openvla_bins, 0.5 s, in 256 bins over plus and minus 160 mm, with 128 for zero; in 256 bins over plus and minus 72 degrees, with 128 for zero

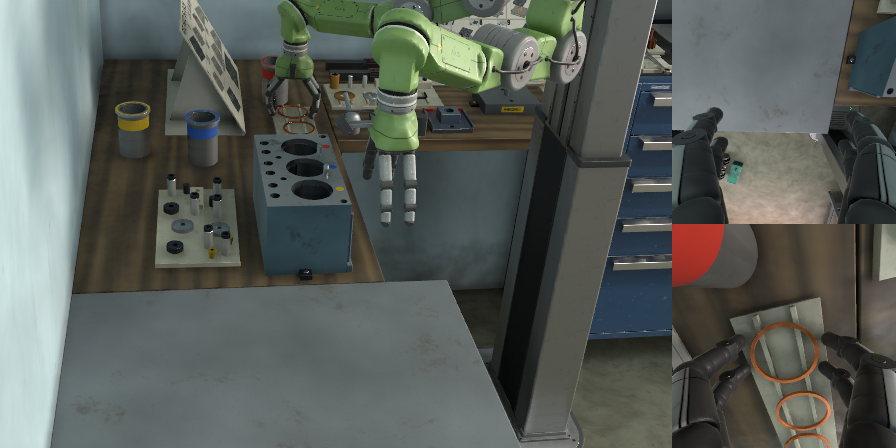R -109 -288 2419, -6 86 51, 100 8 -2, 80, tips 18 -48 147, 18 48 147, -18 48 147, -18 -48 147. L 81 -47 1514, -6 86 51, -15 -51 84, 126, tips 18 74 147, 18 -74 147, -18 -74 147, -18 74 147. Base. Camera 1017, 6 -86 -51

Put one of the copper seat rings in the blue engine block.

128 129 128 128 128 128 161 128 128 128 128 128 128 128 128 128 128 128 128 128 128 128 128 128 128 255 128 128 128 128 128 128 128 128 128 128 128 128 128 128 128
